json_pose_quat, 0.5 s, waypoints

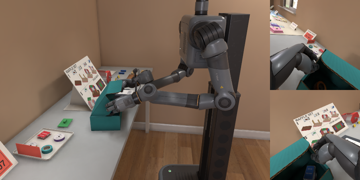R 521 -38 134, 64 55 -53, 65 -76 1, 6, tips 18 38 123, 25 64 126, 6 59 125, -14 43 56. L 508 171 141, 69 -50 -52, -59 -81 -1, 6, tips 17 -38 123, 25 -62 126, 6 -58 124, -14 -43 56. Base. Camera 328 1170 622, 5 -93 -36, -100 -5 -2
{"right": {"position": [0.521, -0.038, 0.134], "rotation": [0.165, -0.820, -0.307, -0.454], "gripper": 0.006, "thumb": [0.018, 0.038, 0.123], "index": [0.025, 0.064, 0.126], "middle": [0.006, 0.059, 0.125], "ring": [-0.014, 0.043, 0.056]}, "left": {"position": [0.508, 0.171, 0.141], "rotation": [0.147, 0.828, -0.273, 0.467], "gripper": 0.006, "thumb": [0.017, -0.038, 0.123], "index": [0.025, -0.062, 0.126], "middle": [0.006, -0.058, 0.124], "ring": [-0.014, -0.043, 0.056]}, "base": [0.000, 0.000, 0.000]}

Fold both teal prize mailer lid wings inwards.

{"right": {"position": [0.515, -0.034, 0.116], "rotation": [0.181, -0.814, -0.312, -0.454], "gripper": 0.000, "thumb": [0.019, 0.051, 0.118], "index": [0.024, 0.049, 0.122], "middle": [0.006, 0.051, 0.121], "ring": [-0.013, 0.043, 0.056]}, "left": {"position": [0.504, 0.167, 0.123], "rotation": [0.161, 0.822, -0.280, 0.469], "gripper": 0.000, "thumb": [0.018, -0.050, 0.119], "index": [0.024, -0.048, 0.122], "middle": [0.006, -0.053, 0.122]}}
